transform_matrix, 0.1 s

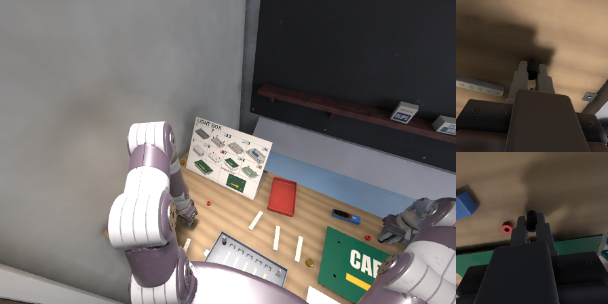R 486 -490 34, -1 0 -100, -20 -98 0, 17. L 298 302 34, 0 0 -100, -20 -98 0, 16. Base. Camera 21 25 793, 68 23 -70, 32 -95 0
right matrix: 0.981 -0.196 -0.010 0.486 -0.196 -0.981 0.002 -0.490 -0.010 0.000 -1.000 0.034; gripper: 0.017
left matrix: 0.980 -0.198 -0.001 0.298 -0.198 -0.980 0.003 0.302 -0.001 -0.003 -1.000 0.034; gripper: 0.016
base: 0.000 0.000 0.000

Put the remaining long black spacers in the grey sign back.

right matrix: 0.981 -0.196 -0.009 0.485 -0.196 -0.981 0.001 -0.486 -0.009 0.001 -1.000 0.048; gripper: 0.010
left matrix: 0.980 -0.199 -0.002 0.300 -0.199 -0.980 0.004 0.295 -0.003 -0.003 -1.000 0.050; gripper: 0.010
